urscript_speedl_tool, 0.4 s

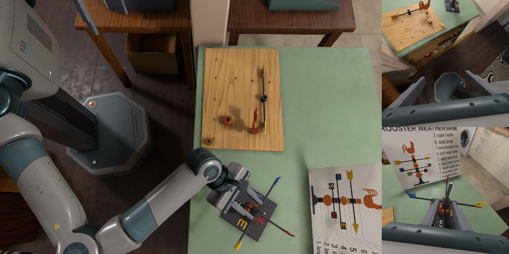R 141 790 -12, 56 73 -39, -58 0 -82, 40. L -305 650 575, 13 90 -41, -52 -29 -80, 128. Base. Camera 1780, -6 95 30, 100 6 0

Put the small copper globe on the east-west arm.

speedl(in_tool([-0.093, -0.110, -0.127, 0.34, 0.06, -0.35]), a=5) # right
rq_move(119) # right
speedl(in_tool([0.000, 0.001, 0.000, 0.00, 0.00, 0.00]), a=5) # left
rq_move(0) # left
set_base([0.000, 0.000, 0.000])
